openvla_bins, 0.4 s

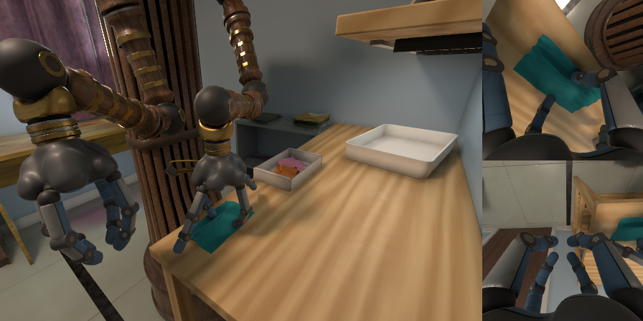R -234 141 375, 22 95 22, 97 -23 0, 32, tips 0 -26 179, 26 0 178, 0 26 179, -26 0 179. L -46 145 572, 4 92 39, -82 -20 54, 54, tips 0 37 179, 144 0 159, 0 -37 179, -146 0 157. Base. Camera 1178, -4 -92 -40

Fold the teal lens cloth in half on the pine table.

128 128 128 128 128 128 42 128 128 128 128 128 128 128 128 128 128 128 128 128 130 129 128 128 128 72 128 129 127 128 128 128 128 128 128 128 128 128 128 128 128
